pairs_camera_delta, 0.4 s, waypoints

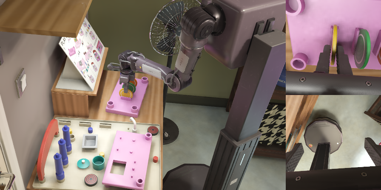R 350 -404 1762, -7 77 63, 85 -29 44, 110. L -91 -29 1825, -3 78 63, 21 -61 77, 11. Base. Camera 1995, 7 -77 -63

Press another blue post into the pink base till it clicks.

R: position x=+0 y=+0 z=+0 rotation rx=-0.1 ry=+0.0 rz=+0.0 | L: position x=-5 y=-20 z=-31 rotation rx=+0.1 ry=-1.2 rz=-0.9 | base forward=+0 left=+0 turn_left=+0.0
